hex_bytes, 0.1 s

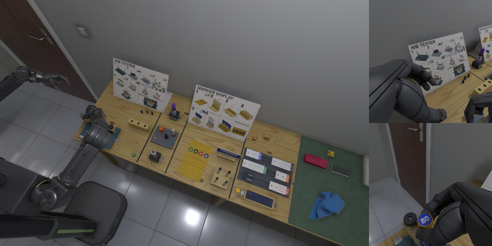R -625 1205 654, -61 79 -10, -16 0 99, 18, tips 13 17 105, 20 48 106, 5 49 105, -8 36 48, -18 35 43. L -712 1032 748, 52 76 -38, -58 0 -81, 41, tips 13 -13 105, 20 -66 106, 5 -66 105, -9 -34 55, -18 -32 50. Base. Camera 1382, 0 90 44, 100 0 0

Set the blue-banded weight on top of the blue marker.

800800800800800800F548008008008008008008008008008008008008008008008008008008008008007E9800800800800800800800800800800800800800800800800800800
